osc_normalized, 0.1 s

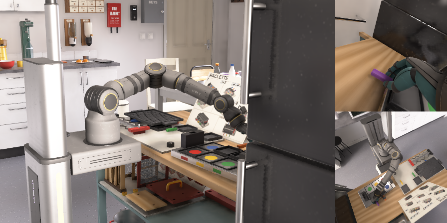R 532 -353 916, 33 -5 -94, 0 -100 5, 11, tips 12 28 104, 20 51 105, 5 52 105. Base. Camera -612 -1451 1409, 54 81 -22, 83 -56 0

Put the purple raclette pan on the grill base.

[-0.001, 0.003, -0.004, 0.010, 0.008, 0.017, 1.00, 0.000, -0.038, 0.006, 0.001, 0.019, 0.000, -0.001, 0.019, 0.001, 0.000, 0.000, 0.000]
